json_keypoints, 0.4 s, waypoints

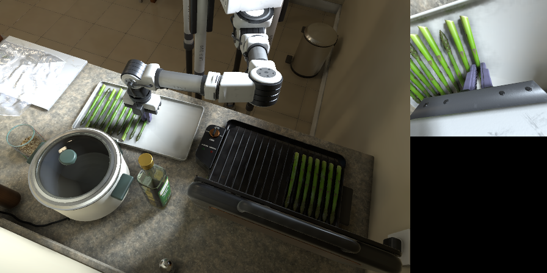R 441 -427 930, 0 -1 -100, 49 87 -1, 10. Base. Camera 1008 -377 1756, -47 14 -87, 24 97 3
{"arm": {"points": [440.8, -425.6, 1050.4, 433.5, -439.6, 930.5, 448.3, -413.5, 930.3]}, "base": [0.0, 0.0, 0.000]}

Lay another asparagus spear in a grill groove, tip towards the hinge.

{"arm": {"points": [448.8, -416.6, 1069.9, 442.1, -429.5, 950.0, 455.6, -405.6, 949.8]}, "base": [-0.2, 0.0, 0.000]}
